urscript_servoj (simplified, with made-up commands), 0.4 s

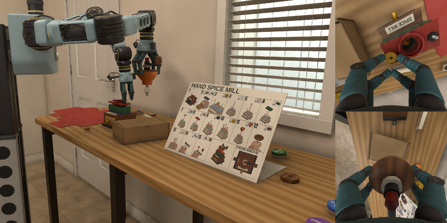R joints 92 40 -80 96 -87 101 -146, 490 -158 302, 0 0 -100, 92 39 0, 76, tips 18 -45 131, 19 47 131, -19 47 131, -19 -45 131. L joints 117 12 -133 103 -73 50 163, 444 47 153, 8 0 -100, 5 100 0, 21, tips 19 18 131, 19 -19 131, -19 -7 127, -19 7 127. Torso joints 822. Base. Camera 158 -1412 406, 32 92 -21, 95 -32 1
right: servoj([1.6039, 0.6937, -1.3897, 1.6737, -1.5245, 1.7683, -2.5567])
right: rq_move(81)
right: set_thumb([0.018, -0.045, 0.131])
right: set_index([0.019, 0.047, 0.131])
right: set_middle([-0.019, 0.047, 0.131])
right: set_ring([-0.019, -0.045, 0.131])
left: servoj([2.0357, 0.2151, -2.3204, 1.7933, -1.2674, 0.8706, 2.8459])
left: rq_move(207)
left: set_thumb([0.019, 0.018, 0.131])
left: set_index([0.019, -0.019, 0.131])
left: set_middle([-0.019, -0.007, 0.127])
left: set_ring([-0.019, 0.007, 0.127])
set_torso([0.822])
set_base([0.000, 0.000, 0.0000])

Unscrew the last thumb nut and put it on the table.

right: servoj([1.6057, 0.6942, -1.3883, 1.6755, -1.5234, 1.7700, -2.5552])
right: rq_move(115)
right: set_thumb([0.018, -0.017, 0.128])
right: set_index([0.023, 0.003, 0.122])
right: set_middle([-0.015, 0.004, 0.122])
right: set_ring([-0.015, -0.005, 0.122])
left: servoj([1.9405, 0.2923, -2.2117, 1.7975, -1.3319, 0.9186, 1.8952])
left: rq_move(189)
left: set_thumb([0.019, 0.022, 0.131])
left: set_index([0.019, -0.022, 0.131])
left: set_middle([-0.019, -0.010, 0.127])
left: set_ring([-0.019, 0.011, 0.127])
set_base([0.000, 0.000, 0.0003])
